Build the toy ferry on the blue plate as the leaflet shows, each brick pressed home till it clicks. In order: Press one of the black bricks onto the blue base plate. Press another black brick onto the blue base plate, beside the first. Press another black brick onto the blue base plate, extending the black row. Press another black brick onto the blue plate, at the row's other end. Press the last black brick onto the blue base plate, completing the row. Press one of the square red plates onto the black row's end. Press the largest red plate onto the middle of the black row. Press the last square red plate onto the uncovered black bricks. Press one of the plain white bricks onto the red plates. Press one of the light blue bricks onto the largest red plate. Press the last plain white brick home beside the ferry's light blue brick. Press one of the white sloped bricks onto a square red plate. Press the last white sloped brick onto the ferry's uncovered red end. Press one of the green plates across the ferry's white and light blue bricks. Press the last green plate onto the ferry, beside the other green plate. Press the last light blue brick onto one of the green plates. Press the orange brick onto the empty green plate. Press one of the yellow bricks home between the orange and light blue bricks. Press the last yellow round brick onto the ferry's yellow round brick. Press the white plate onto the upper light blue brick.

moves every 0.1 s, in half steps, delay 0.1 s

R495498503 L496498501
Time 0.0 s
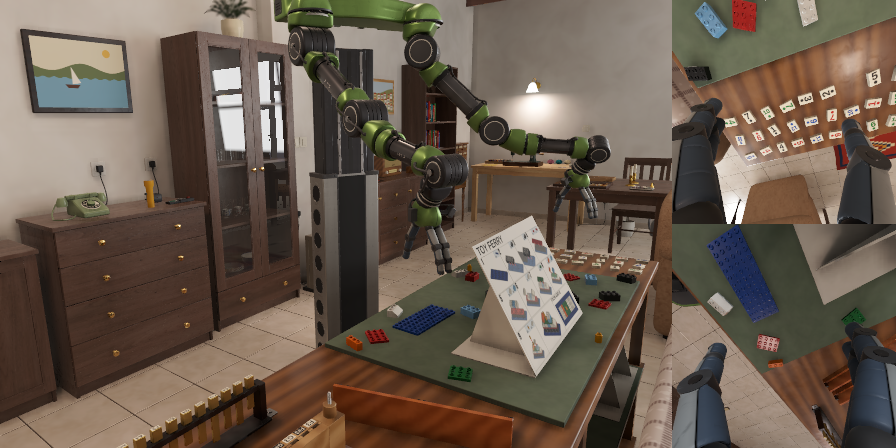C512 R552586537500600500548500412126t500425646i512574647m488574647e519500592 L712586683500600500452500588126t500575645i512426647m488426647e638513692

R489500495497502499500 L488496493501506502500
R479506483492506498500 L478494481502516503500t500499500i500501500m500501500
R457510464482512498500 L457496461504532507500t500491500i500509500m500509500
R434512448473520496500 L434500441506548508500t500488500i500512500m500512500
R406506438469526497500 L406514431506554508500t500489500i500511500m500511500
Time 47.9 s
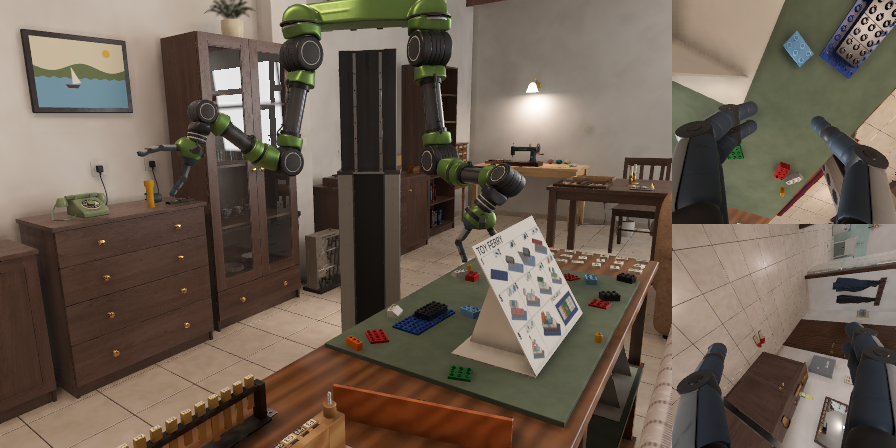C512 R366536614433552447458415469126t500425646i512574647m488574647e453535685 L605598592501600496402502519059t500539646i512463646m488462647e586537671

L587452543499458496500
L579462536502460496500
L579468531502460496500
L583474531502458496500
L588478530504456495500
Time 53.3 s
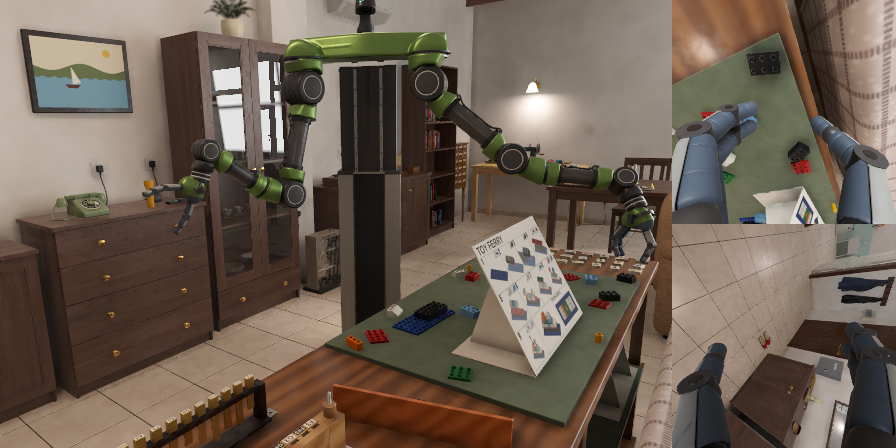C512 R366568614433552447458415469126t500425646i512574647m488574647e454568686 L730613622492600500543503410059t500539646i512463646m488462647e646539664

R498546501e495554496 L498542501e496560501
R498532501e495544496 L498530501e496550501
hold
hold
L498500504
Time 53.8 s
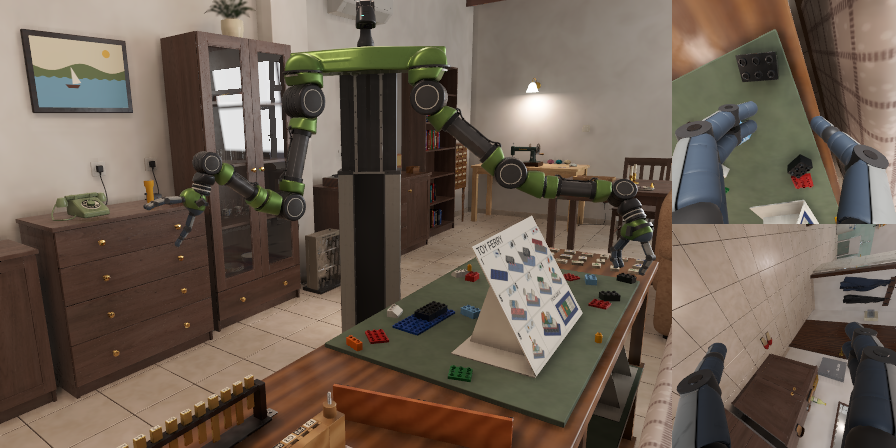C512 R366576614433552447458415469126t500425646i512574647m488574647e453576685 L730620622492600500543503410059t500539646i512463646m488462647e645548664

hold
hold
hold
L502504506504504492500
L506508516508506487500
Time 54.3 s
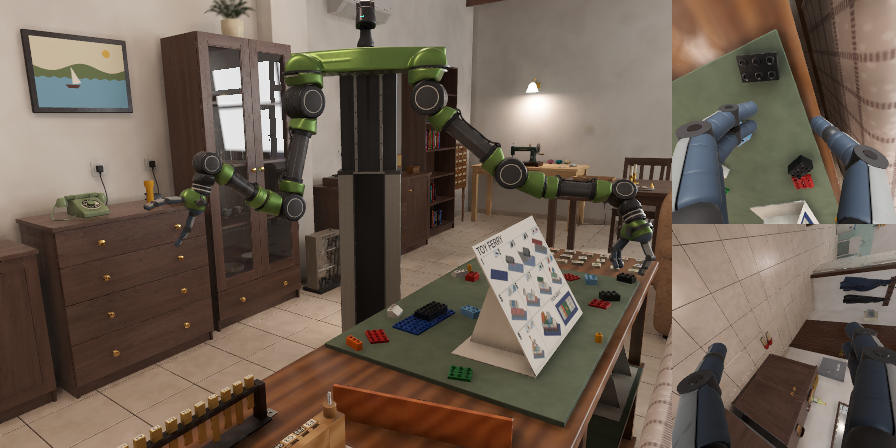C512 R366576614433552447458415469126t500425646i512574647m488574647e453576685 L730621622493600500542503409059t500539646i512463646m488462647e645548664

L515516536509500482500
L524518554508490483500
L528516563501476490500
L526508560493466497500
L518506545491468501500
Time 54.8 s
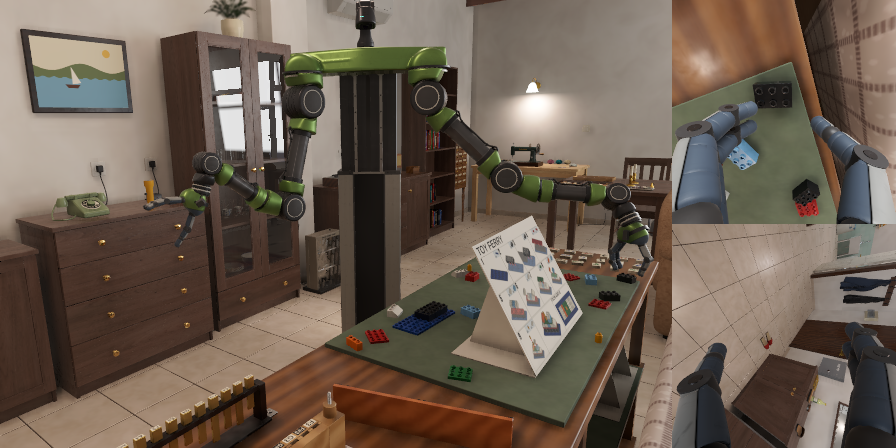C512 R366576614433552447458415469126t500425646i512574647m488574647e453576685 L735624632501600503551502414059t500539646i512463646m488462647e643552668

L509510528492478503500
L503508512
hold
hold
hold
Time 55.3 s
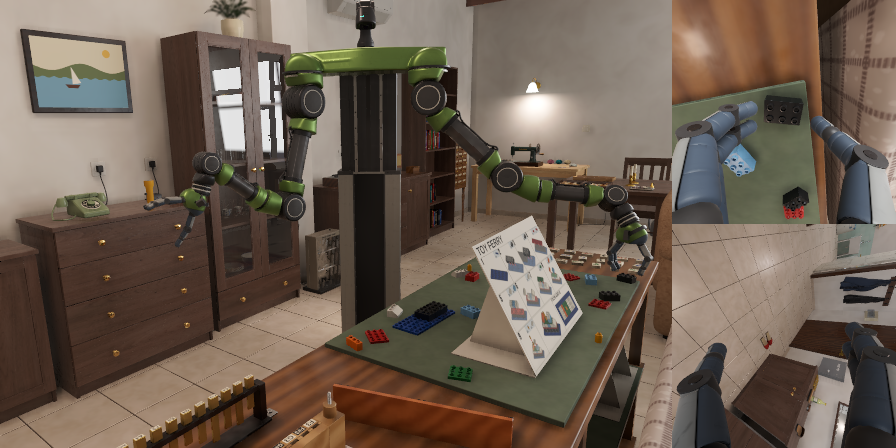C512 R366576614433552447458415468126t500425646i512574647m488574647e453576685 L736626635500600500559500419059t500539646i512463646m488462647e644551669

hold
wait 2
L498510504
L498522504500502500500
L499530506
L498526504
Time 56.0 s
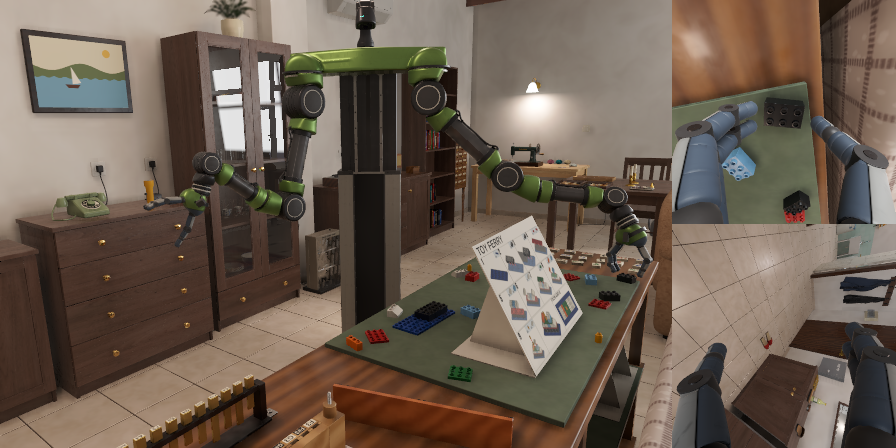C512 R366576614433552447458415469126t500425646i512574647m488574647e453576685 L736629636500600500558500419059t500539646i512463646m488462647e645550669

L498516504
L497508502
hold
Lt500496500i500504501m500504500
Lt500495500i500505501m500505500
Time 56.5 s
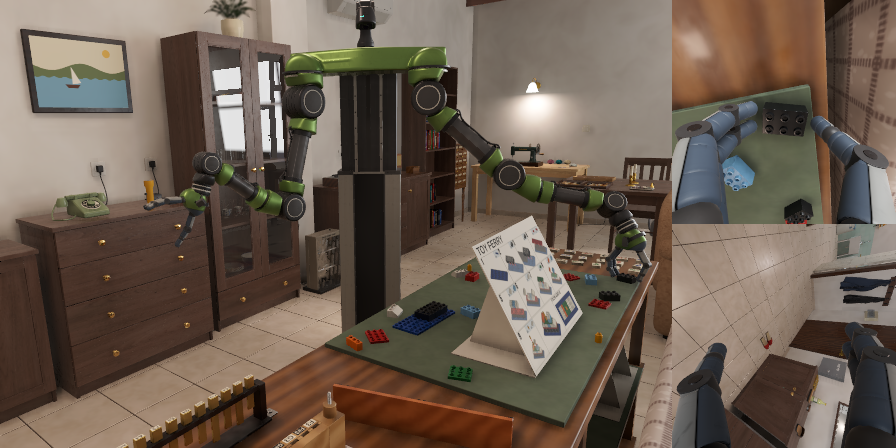C512 R366576614433552447458415469126t500425646i512574647m488574647e453576685 L736631636500600500558500419058t500538646i512463646m488463647e645550669

Lt500495500m500505500
Lt500495500i500505500m500505500
Lt500495500i500505500m500506500
Lt500495500i500506500m500506500
Lt500499500i500502500m500506500
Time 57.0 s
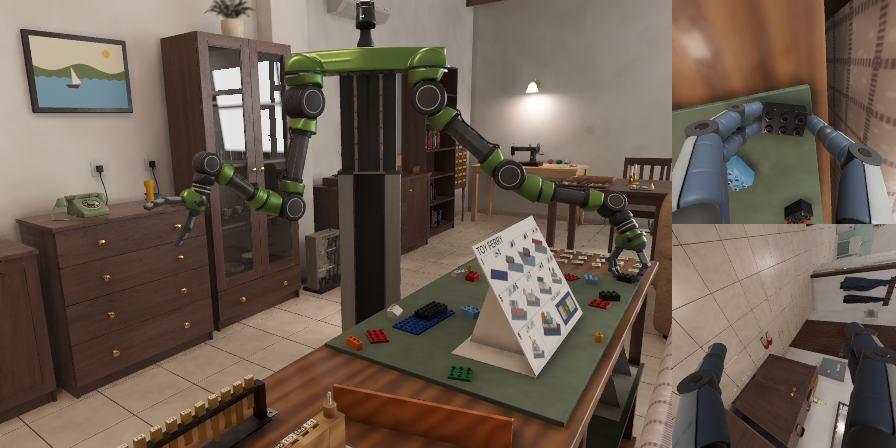C512 R366576614433552447458415469126t500425646i512574647m488574647e453576685 L736631636500600500558500419045t500532646i512470647m488470647e645550669

Lt500494499i500504499m500504499
Lt500483495i500512497m500511497
Lt500473490i500519494m500518494
Lt500472489i500521493m500521493
Lt500473490i500523493m500522493
Lm500523493
